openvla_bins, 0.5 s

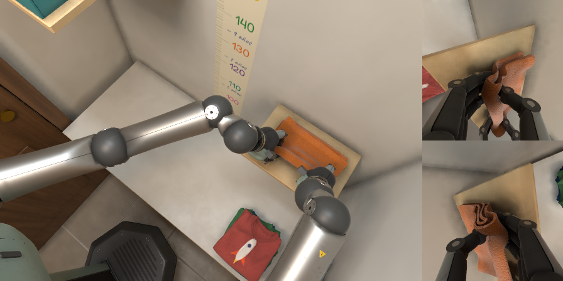R 304 102 769, 40 -6 92, -65 68 33, 7, tips 0 -10 143, 23 8 145, 0 15 147, -23 10 146. L 189 17 798, 53 11 84, 66 -68 -33, 8, tips 0 12 143, 23 -8 145, 0 -14 147, -23 -9 145. Base. Camera 1176, 1 -35 -94

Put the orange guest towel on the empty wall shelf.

124 133 129 127 126 128 32 128 113 134 128 138 131 128 137 131 128 137 131 124 132 128 128 128 128 37 128 142 134 128 119 130 128 119 131 128 119 130 128 128 128
